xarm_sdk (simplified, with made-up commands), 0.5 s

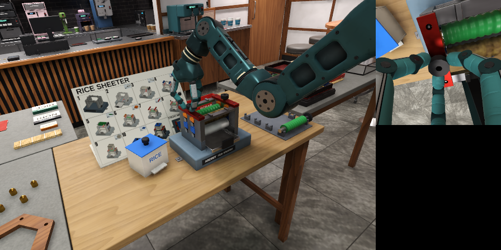R 566 -169 998, 0 0 -100, -96 -27 0, 25, tips 0 -21 151, 19 11 151, -17 10 151. Base. Camera 231 445 1311, 43 -76 -48, -89 -46 -7
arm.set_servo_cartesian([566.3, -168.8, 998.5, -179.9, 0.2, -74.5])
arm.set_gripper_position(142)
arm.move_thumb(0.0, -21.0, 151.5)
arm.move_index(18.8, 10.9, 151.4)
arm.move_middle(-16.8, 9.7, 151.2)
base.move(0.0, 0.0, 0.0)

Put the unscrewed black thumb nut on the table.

arm.set_servo_cartesian([558.9, -179.0, 1014.6, -179.9, 0.2, -75.3])
arm.set_gripper_position(56)
arm.move_thumb(0.0, -14.0, 148.8)
arm.move_index(9.8, 5.9, 147.7)
arm.move_middle(-9.2, 5.1, 147.9)
base.move(-0.3, 0.0, 0.0)
